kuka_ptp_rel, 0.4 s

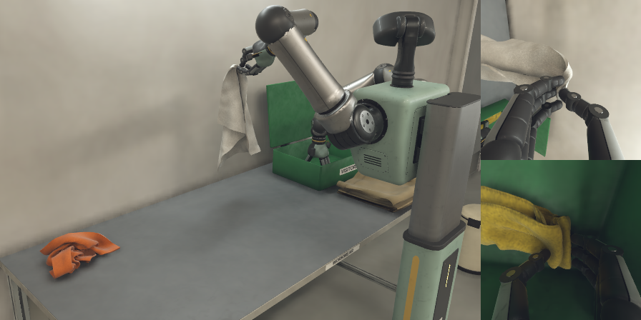R joints 101 43 -127 94 -60 5 -46, 542 -298 46, 0 0 -100, -99 -13 0, 33, tips 0 -26 145, 23 25 147, 0 25 147, -23 25 147. L joints 153 33 -111 120 -72 -8 -2, 590 131 561, 87 -1 -49, 49 4 87, 2, tips 0 6 143, 23 -4 144, 0 -14 147, -23 -3 144. Torso joints 747. Base. Camera -591 1358 814, 66 -68 -34, -71 -70 2

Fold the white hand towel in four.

R: PTP_REL {A1 3.85, A2 1.10, A3 1.34, A4 1.62, A5 -3.80, A6 2.19, A7 0.11}
R: GRIP(41.7)
R: SET_thumb({thumb_x 0.0, thumb_y -2.9, thumb_z 0.1})
R: SET_index({index_x 0.0, index_y 3.2, index_z 0.1})
R: SET_middle({middle_x 0.0, middle_y 3.2, middle_z 0.1})
R: SET_ring({ring_x 0.0, ring_y 3.2, ring_z 0.1})
L: GRIP(0.0)
